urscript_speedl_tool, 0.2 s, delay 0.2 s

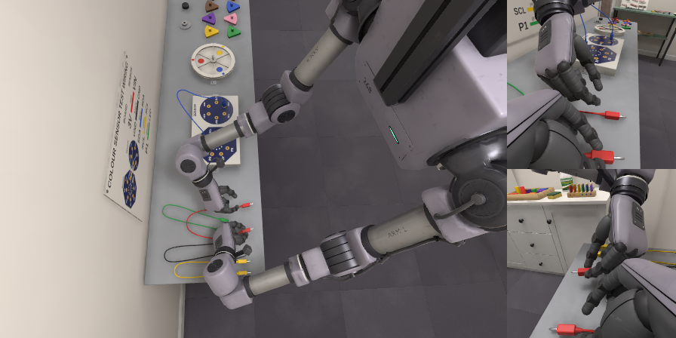R -12 960 272, 60 78 14, 3 15 -99, 11, tips 15 28 124, 22 65 126, 5 44 74, -11 40 66, -27 38 60. L 20 969 174, 56 79 25, 57 -15 -81, 0, tips 15 -35 124, 21 -57 125, 5 -43 65, -12 -41 58, -27 -38 53. Base. Camera 1812, 5 92 38, 100 -6 0

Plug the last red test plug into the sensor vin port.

speedl(in_tool([-0.001, 0.003, -0.002, 0.00, 0.00, 0.00]), a=5) # right
rq_move(226) # right
set_thumb([0.000, 0.000, 0.000]) # right
set_index([0.000, 0.000, 0.000]) # right
set_middle([0.000, 0.000, 0.000]) # right
set_ring([0.000, 0.000, 0.000]) # right
set_little([0.000, 0.000, 0.000]) # right
speedl(in_tool([-0.001, 0.000, -0.002, 0.00, 0.00, 0.00]), a=5) # left
rq_move(255) # left
set_thumb([0.000, 0.000, 0.000]) # left
set_index([0.000, 0.000, 0.000]) # left
set_middle([0.000, -0.005, -0.005]) # left
set_ring([-0.001, -0.006, -0.005]) # left
set_little([-0.001, -0.007, -0.006]) # left
set_base([0.000, 0.000, 0.00])
